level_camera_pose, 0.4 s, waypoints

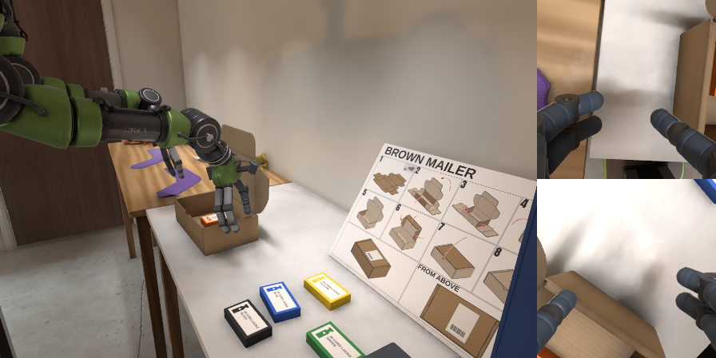R -71 339 717, 23 97 -8, -30 -1 -95, 84, tips 0 -51 146, 12 50 147, -12 50 147. L -290 321 1013, 26 97 3, 49 -11 -86, 40, tips 0 29 145, 12 -28 147, -12 -28 147. Base. Camera 1222, 0 32 95, 100 1 0
R482585429523597492470499405084t500500500i500500500m500500500 L428580503526597503549489414040t500500500i500500500m500500500 B500500500

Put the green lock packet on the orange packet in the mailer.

R504590393522597488453500412084 L428580503526597503549490414040
